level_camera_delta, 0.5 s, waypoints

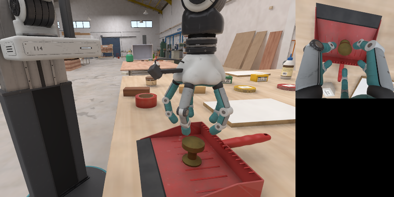R 106 160 334, 0 100 0, 61 0 79, 79, tips 0 -48 147, 45 -14 146, 28 38 146, -28 38 146, -45 -14 146. Camera 275, -1 30 95, 100 2 0

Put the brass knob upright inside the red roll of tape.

R500535500500500500487t500508500i493503501m496494501r504494501l507503501
